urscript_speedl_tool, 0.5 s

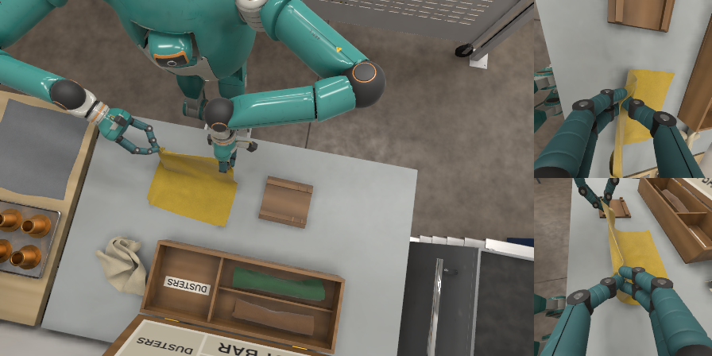R -324 829 228, 68 62 -40, -39 -16 -91, 0, tips 0 -6 144, 12 2 147, -12 1 145. L -110 836 184, -5 97 -25, -19 -25 -95, 0, tips 0 5 146, 12 -3 146, -12 -3 148. Base. Camera 1804, 0 99 17, 100 0 0

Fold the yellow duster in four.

speedl(in_tool([-0.010, -0.011, 0.004, 0.00, 0.00, 0.00]), a=5) # right
rq_move(255) # right
set_thumb([0.000, 0.000, 0.000]) # right
set_index([0.000, 0.000, 0.000]) # right
set_middle([0.000, 0.000, 0.000]) # right
speedl(in_tool([0.000, -0.013, 0.009, 0.00, 0.00, 0.00]), a=5) # left
rq_move(255) # left
set_thumb([0.000, 0.000, 0.000]) # left
set_index([0.000, 0.000, 0.000]) # left
set_middle([0.000, 0.000, 0.000]) # left
set_base([0.000, 0.000, 0.000])
